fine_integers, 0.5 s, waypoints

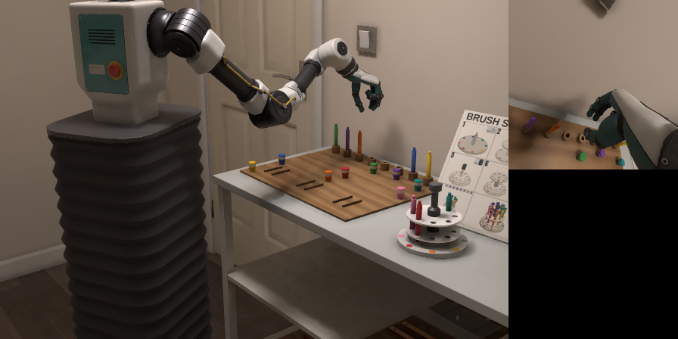R 585 -480 201, 6 -7 -100, 69 -71 10, 20, tips 15 29 124, 24 64 125, 6 64 125, -10 40 66, -21 39 60. Base. Camera -1394 -1074 691, 84 43 -32, 44 -90 -3
58473,-48022,20137,28255,11466,454,2007,1520,2923,12441,2402,6434,12539,615,6427,12514,-1021,4036,6596,-2118,3886,5992,0,0,0

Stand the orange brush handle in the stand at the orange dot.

58180,-48371,20129,28272,11475,546,1993,1520,2933,12441,2403,6425,12537,613,6417,12515,-1025,4042,6588,-2089,3877,6002,1100,1302,387
